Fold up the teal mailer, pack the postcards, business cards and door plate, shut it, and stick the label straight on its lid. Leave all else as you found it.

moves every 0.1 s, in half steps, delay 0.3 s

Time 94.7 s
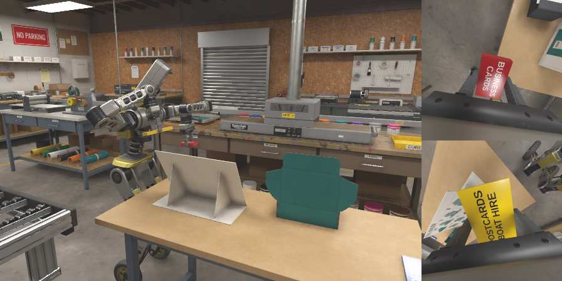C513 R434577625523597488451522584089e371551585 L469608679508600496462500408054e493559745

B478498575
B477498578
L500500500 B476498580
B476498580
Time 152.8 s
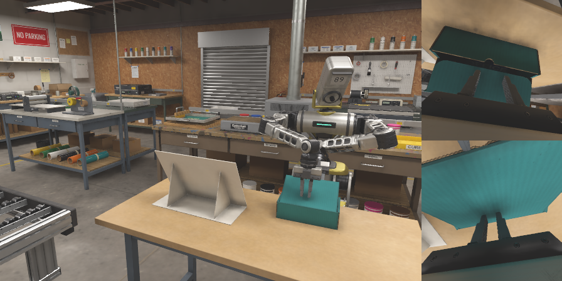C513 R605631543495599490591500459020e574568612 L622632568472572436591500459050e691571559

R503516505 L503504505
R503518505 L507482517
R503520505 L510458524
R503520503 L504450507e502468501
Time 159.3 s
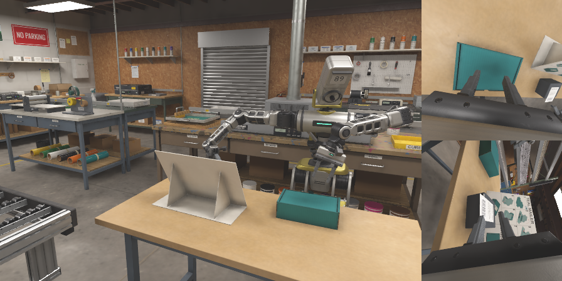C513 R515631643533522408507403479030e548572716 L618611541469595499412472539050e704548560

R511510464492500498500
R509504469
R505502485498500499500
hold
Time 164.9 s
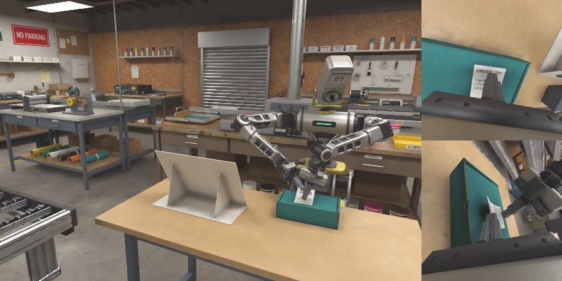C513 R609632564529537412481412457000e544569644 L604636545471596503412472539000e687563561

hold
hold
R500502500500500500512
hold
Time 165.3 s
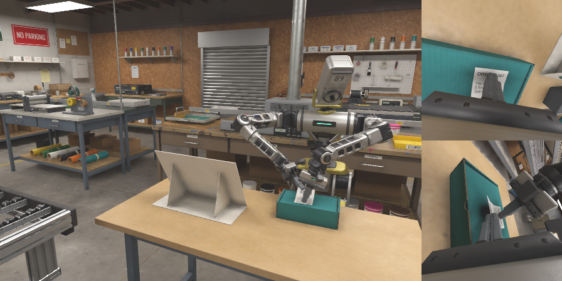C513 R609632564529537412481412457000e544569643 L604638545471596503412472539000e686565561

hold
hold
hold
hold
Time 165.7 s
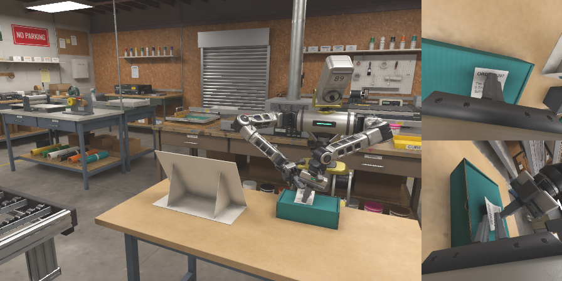C513 R610633565529537412481412457012e544569643 L604638545471596503412472539000e686565561

R496496505
R492492519
R490490526
R490488528
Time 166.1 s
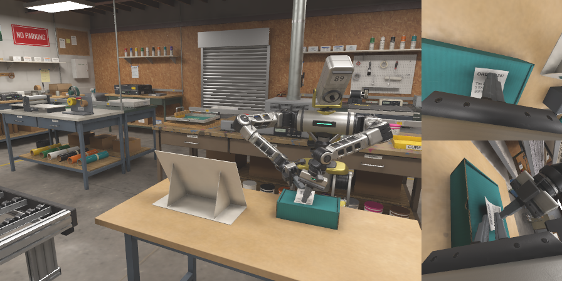C513 R609632565529537412481412457012e544569643 L604638545471596503412472539000e686565561

R490488528 L499502502
R490488528 L501488504502502499500
R494490521 L506482516507504496500
L514486531514504494500e500488500
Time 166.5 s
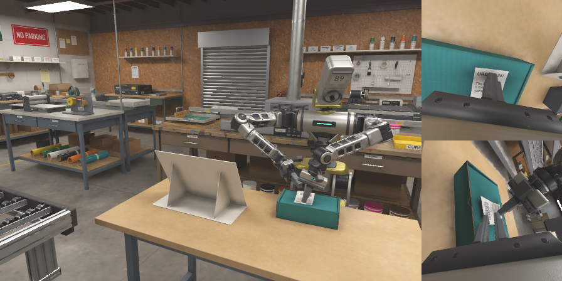C513 R607630571529537412481412457012e542568649 L604638545471596503412472539000e686565561

R499500502 L516506532517504493500
L507524517
L500526506
hold
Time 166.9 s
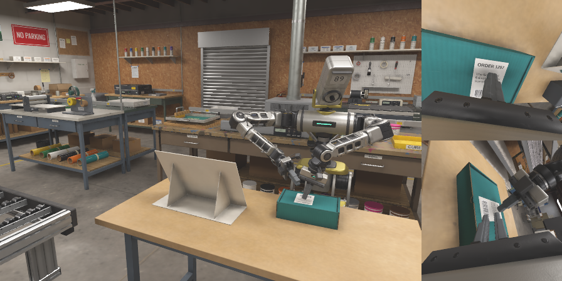C513 R606628574529537412481412457012e540566654 L606636549475596511412472539000e686563561

L501504504502502499500
L504488507505502497500
L509482519510502495500
L515484534517504493500
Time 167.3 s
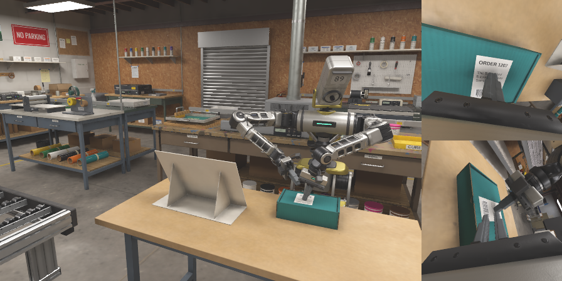C513 R606628574529537412481412457012e540566654 L606638550475596513412472539000e686565561

L515504534517506493500
L507524517509504497500
L501524504
L500514500
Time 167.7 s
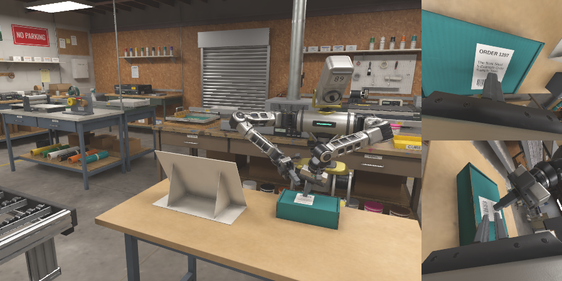C513 R606628574529537412481412457012e540567654 L608636556480595523412473539000e687564561

L501502502502500499500
L504486507505500497500
L509478519510504495500
L515480534517506493500
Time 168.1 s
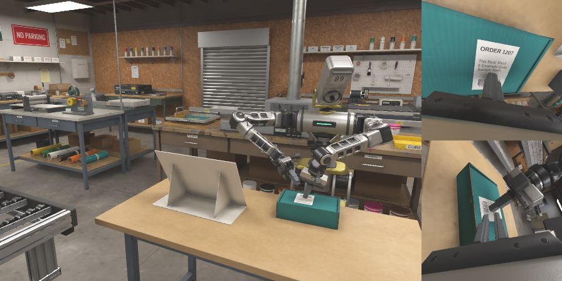C513 R606628574529537412481412457012e540566654 L609638557481595525412472539000e686567561

L514502531517506493500
L507526517
L503528505502500499500
L499516502
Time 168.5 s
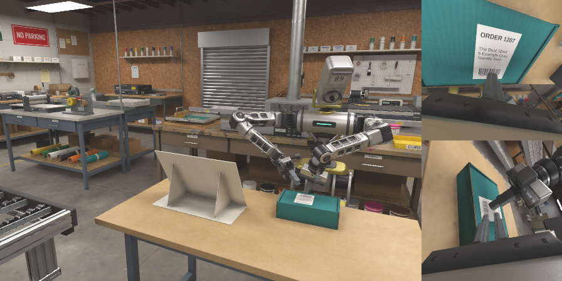C513 R606628574529537412481412457012e540567654 L611635562486593534412472539000e687566561

L503496497498500499500
L507472492492498500500
L512450481483496501500
L519442470474494505500e537434494
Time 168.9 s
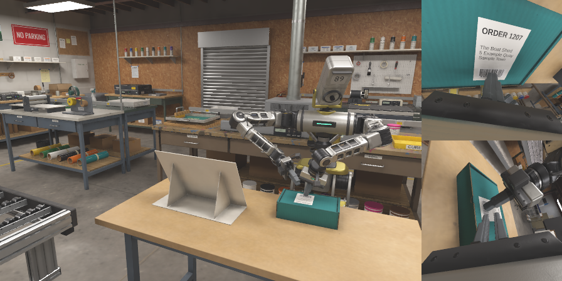C513 R606628574529537412481412457012e540566654 L612638563487592536412472539000e686569561

L527442458465492506500
L534440448458490506500
L528454456465492504500
L513478479483496501500
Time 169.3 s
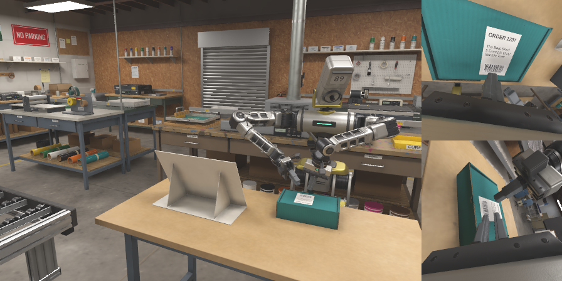C513 R606628574529537412481412457012e540566654 L615628558484597521411477540000e691560560

hold
hold
hold
hold
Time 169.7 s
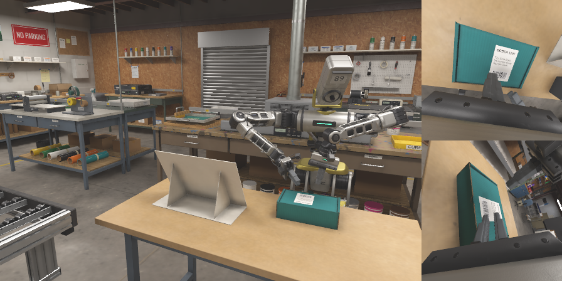C513 R606628574529537412481412457012e540566654 L620620551481598500410483540000e699548560

R500500500500500500540 L538486486500500500540
R500500500500500500540 L576472470500500500540
R502500501500500500540 L590466464500500500540e585482500
R500500500500500500515 L587468467500502500520e582484506
L585468467e581492509
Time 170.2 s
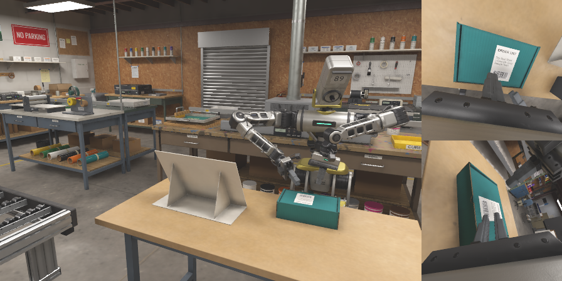C513 R606628574529537412481412457014e540566654 L623619550482598500410483540013e703547560

L583472468e572496511
L551484482
L516494494
hold
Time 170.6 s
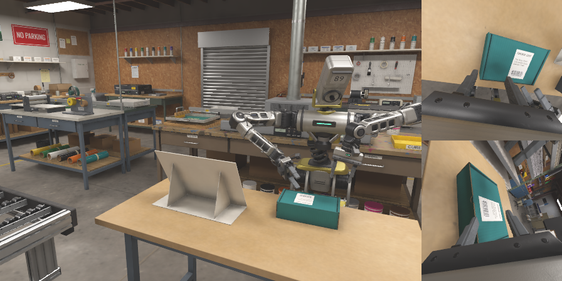C513 R606628574529537412481412457060e540566654 L642612542481598500410482540060e722544561

hold
hold
B491500500
B476500500
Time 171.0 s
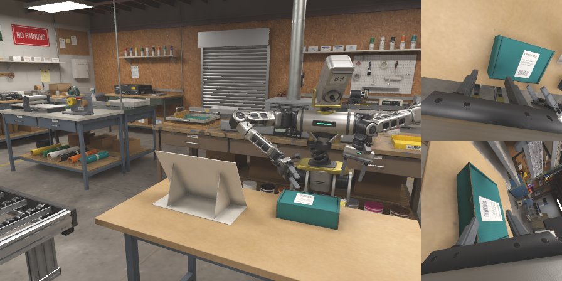C513 R606628574529537412481412457060e540566654 L649609540481598500410482540060e727544562

B461500500
B452500500
B450500500
B455500500
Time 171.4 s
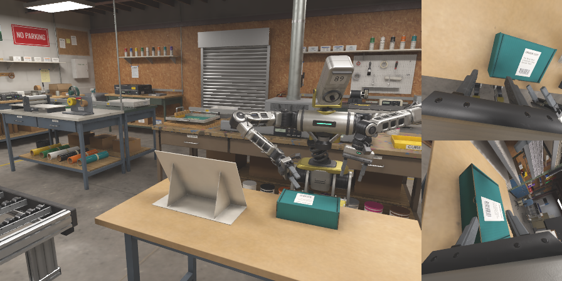C513 R608629578529537412481412457060e542566658 L651610543481598501410483540060e729544566

B467500500
B484500500
hold
hold
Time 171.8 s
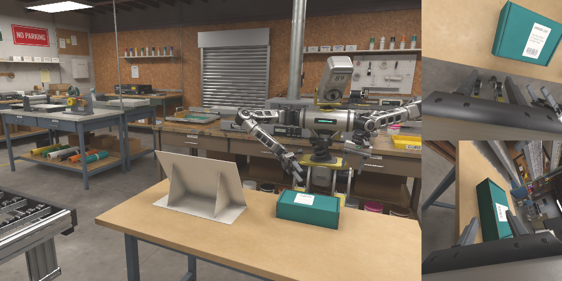C513 R617628598529537412481412457060e550566677 L660609564481598500410483540060e738544585

hold
hold
hold
hold
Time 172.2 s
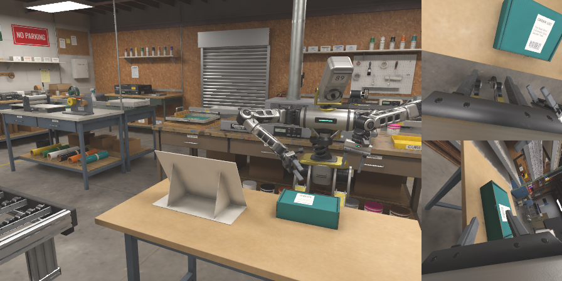C513 R618629601529537412481412457060e552566681 L661610567481598500410483540060e739544589

hold
hold
hold
hold
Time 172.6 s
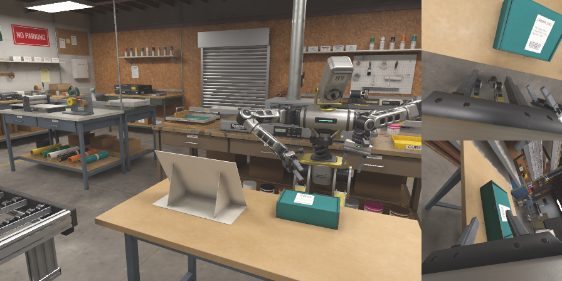C513 R618628601529537412481412457060e552566681 L661610567481598500410483540060e739544589

hold
hold
hold
hold
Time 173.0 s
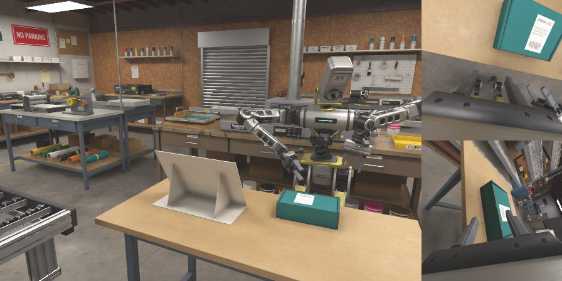C513 R618628601529537412481412457060e552566681 L661610567481598500410483540060e739544589

hold
hold
hold
hold
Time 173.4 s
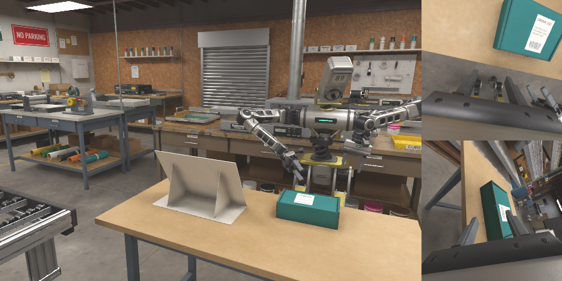C513 R618628601529537412481412457060e552566681 L661610567481598500410483540060e739544589

done
